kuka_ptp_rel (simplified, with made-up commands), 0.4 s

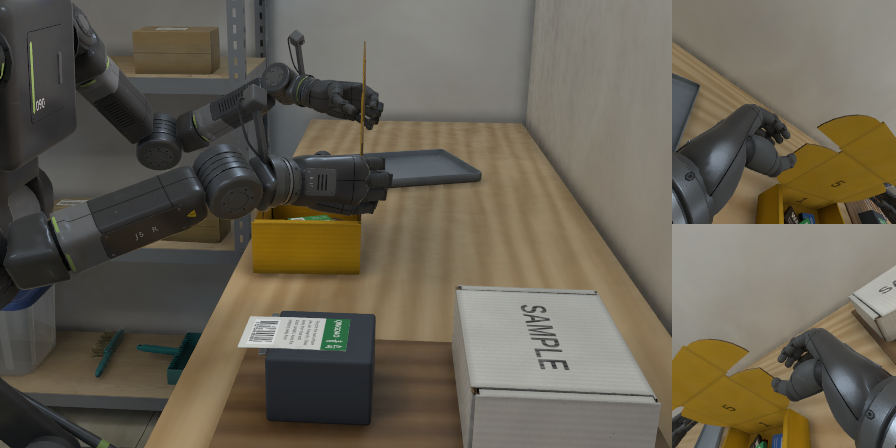R joints 33 49 -24 99 82 -26 59, 588 -210 1016, 30 94 -17, 95 -31 0, 25, tips 15 27 125, 21 67 125, 4 67 125, -13 67 121, -27 69 109. L joints 27 34 -4 99 74 -44 53, 587 216 1017, 31 -94 -17, -95 -31 0, 25, tips 15 -27 125, 21 -67 125, 4 -67 125, -12 -68 122, -27 -69 109. Torso joints 270. Base. Camera 590 -1313 1302, -3 95 -32, 100 3 1

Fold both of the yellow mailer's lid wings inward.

R: PTP_REL {A1 2.59, A2 -3.17, A3 -2.29, A4 -0.66, A5 -0.14, A6 -1.73, A7 -1.21}
R: GRIP(13.8)
R: SET_thumb({thumb_x 0.0, thumb_y 7.1, thumb_z 0.8})
R: SET_index({index_x 0.0, index_y -4.1, index_z 0.0})
R: SET_middle({middle_x 0.0, middle_y -5.2, middle_z -0.1})
R: SET_ring({ring_x 0.0, ring_y -6.5, ring_z 0.0})
R: SET_little({little_x 0.0, little_y -5.8, little_z 0.0})
L: PTP_REL {A1 2.15, A2 -2.20, A3 -3.13, A4 -0.28, A5 -0.54, A6 -0.70, A7 -0.24}
L: GRIP(13.3)
L: SET_thumb({thumb_x -0.1, thumb_y -7.0, thumb_z 0.0})
L: SET_index({index_x 0.0, index_y 3.6, index_z -0.5})
L: SET_middle({middle_x 0.0, middle_y 6.4, middle_z 0.1})
L: SET_ring({ring_x 0.1, ring_y 6.4, ring_z 0.0})
L: SET_little({little_x -0.2, little_y 5.8, little_z 0.1})
